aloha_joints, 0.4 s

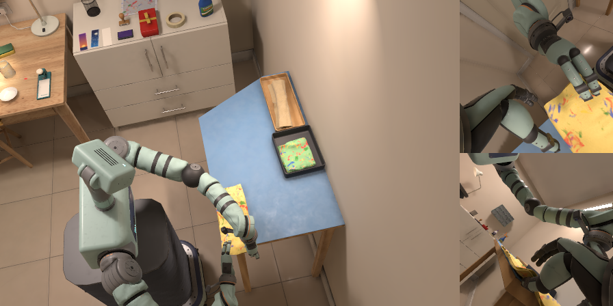R joints 45 70 -75 105 14 47 18, 415 -127 23, 21 79 -57, 15 55 82, 32, tips 13 18 105, 18 62 106, 4 63 105. L joints 89 -4 -54 49 91 -106 11, 507 -137 59, 10 51 -85, -13 86 50, 74, tips 12 4 105, 18 -82 105, 4 -82 105. Torso joints 223. Base. Camera 462 -683 1616, 2 53 -85, 98 -18 -9
[1.547, -0.073, -0.942, 0.851, 1.583, -1.842, 0.189, 0.92, 0.012, 0.004, 0.105, 0.018, -0.082, 0.105, 0.004, -0.082, 0.105, 0.792, 1.218, -1.309, 1.833, 0.245, 0.822, 0.309, 0.40, 0.013, 0.018, 0.105, 0.018, 0.062, 0.106, 0.004, 0.063, 0.105, 0.223, 0.000, 0.000, 0.000]

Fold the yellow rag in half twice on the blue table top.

[1.547, -0.073, -0.942, 0.852, 1.582, -1.842, 0.189, 0.92, 0.012, 0.004, 0.105, 0.018, -0.083, 0.105, 0.004, -0.083, 0.105, 0.791, 1.229, -1.306, 1.846, 0.248, 0.820, 0.312, 0.35, 0.013, 0.019, 0.104, 0.018, 0.060, 0.105, 0.004, 0.060, 0.105, 0.223, 0.000, 0.000, 0.000]
